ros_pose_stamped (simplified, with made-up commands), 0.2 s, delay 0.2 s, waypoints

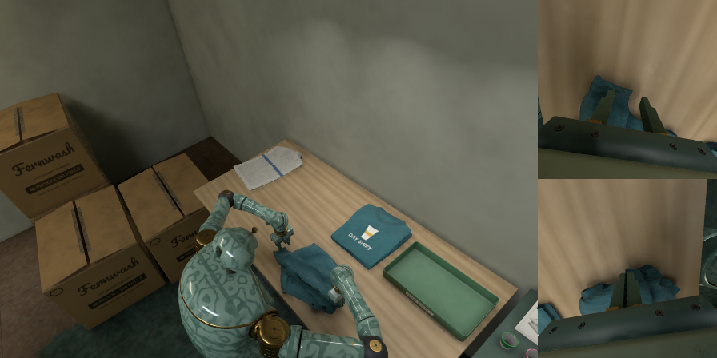R 435 -191 70, -1 0 -100, -100 0 1, 2. L 433 221 39, 2 1 -100, 100 0 2, 44. Base. Camera -41 -675 1428, 34 66 -67, 81 -56 -14
right_pose: {position: {x: 0.4349, y: -0.1915, z: 0.0702}, orientation: {x: 0.707, y: -0.707, z: -0.001, w: 0.002}}
right_gripper: {position: 0.0019}
left_pose: {position: {x: 0.4328, y: 0.2209, z: 0.0389}, orientation: {x: 0.707, y: 0.707, z: 0.009, w: 0.002}}
left_gripper: {position: 0.0440}
base: {forward: 0.0000, left: 0.0000, turn_left: 0.000}

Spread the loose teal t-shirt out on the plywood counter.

right_pose: {position: {x: 0.4342, y: -0.1906, z: 0.0705}, orientation: {x: 0.709, y: -0.705, z: -0.005, w: 0.003}}
right_gripper: {position: 0.0000}
left_pose: {position: {x: 0.4326, y: 0.2175, z: 0.0136}, orientation: {x: 0.707, y: 0.707, z: 0.012, w: 0.007}}
left_gripper: {position: 0.0432}
base: {forward: 0.0003, left: 0.0001, turn_left: 0.000}
